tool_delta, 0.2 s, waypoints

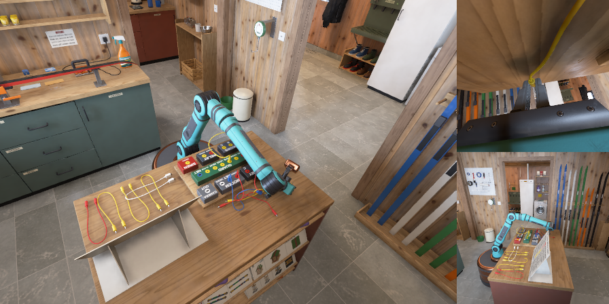R 351 946 802, 55 66 51, -68 0 73, 12. Base. Camera 979, 3 67 74, 100 -4 0

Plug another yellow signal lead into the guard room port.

R481500483500500500488 B500500500
